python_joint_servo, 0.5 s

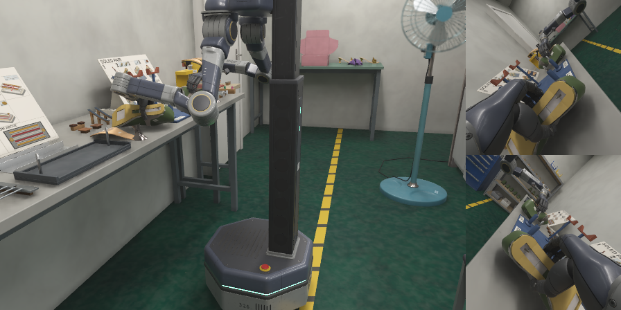R joints 86 48 -77 84 110 -88 -91, 408 -271 921, 19 42 -89, 9 89 44, 51, tips 17 14 124, 20 81 125, 4 80 125, -13 77 121, -28 77 109. L joints 85 38 -75 93 100 -87 -84, 407 213 921, 19 -42 -89, -11 89 -44, 51, tips 16 -14 124, 21 -81 125, 4 -79 125, -13 -76 122, -28 -77 109. Torso joints 600. Base. Camera -380 1421 1203, 31 -89 -32, -95 -32 -3
right.servo_j([1.505, 0.831, -1.350, 1.475, 1.917, -1.541, -1.596])
right.gripper.move(0.051)
right.move_thumb(0.017, 0.014, 0.124)
right.move_index(0.020, 0.081, 0.125)
right.move_middle(0.004, 0.080, 0.125)
right.move_ring(-0.013, 0.077, 0.121)
right.move_little(-0.028, 0.077, 0.109)
left.servo_j([1.480, 0.668, -1.315, 1.625, 1.748, -1.514, -1.460])
left.gripper.move(0.051)
left.move_thumb(0.016, -0.014, 0.124)
left.move_index(0.021, -0.081, 0.125)
left.move_middle(0.004, -0.079, 0.125)
left.move_ring(-0.013, -0.076, 0.122)
left.move_little(-0.028, -0.077, 0.109)
torso.move(0.600)
base.move(0.000, 0.000, 0.000)

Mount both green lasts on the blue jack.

right.servo_j([1.315, 1.039, -1.384, 1.552, 1.809, -1.524, -1.298])
right.gripper.move(0.035)
right.move_thumb(0.016, 0.044, 0.117)
right.move_index(0.021, 0.061, 0.122)
right.move_middle(0.004, 0.071, 0.123)
right.move_ring(-0.013, 0.071, 0.121)
left.servo_j([1.223, 0.911, -1.319, 1.663, 1.654, -1.520, -1.126])
left.gripper.move(0.035)
left.move_thumb(0.016, -0.044, 0.117)
left.move_index(0.020, -0.062, 0.122)
left.move_middle(0.004, -0.069, 0.122)
left.move_ring(-0.013, -0.072, 0.121)
